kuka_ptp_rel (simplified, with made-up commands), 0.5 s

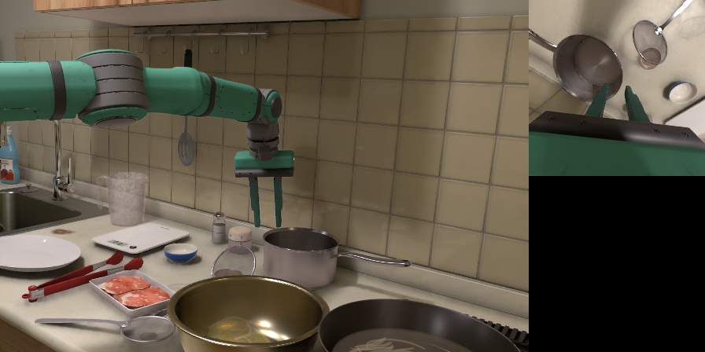R joints -41 96 -109 37 -71 72 -25, 508 732 127, 5 20 -98, -98 -17 -8, 38. Camera 803 -372 444, -27 95 -18, 96 28 5

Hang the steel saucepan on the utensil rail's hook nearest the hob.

PTP_REL {A1 -0.78, A2 -4.99, A3 -1.28, A4 -1.23, A5 -2.17, A6 -4.60, A7 0.13}
